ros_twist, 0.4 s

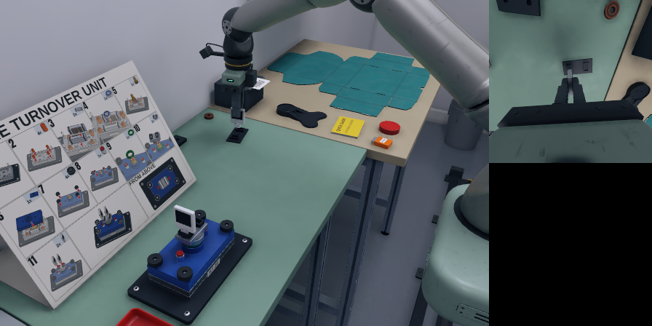R 669 -111 945, 0 0 -100, 18 -98 0, 9. Base. Camera 158 808 1467, 39 -74 -54, -88 -48 1

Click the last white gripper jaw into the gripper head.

twist: {linear: {x: -0.079, y: 0.215, z: 0.043}, angular: {x: -0.01, y: 0.00, z: -0.10}}
gripper: {position: 0.000}
cmd_vel: {linear: {x: 0.000, y: 0.000}, angular: {z: 0.000}}
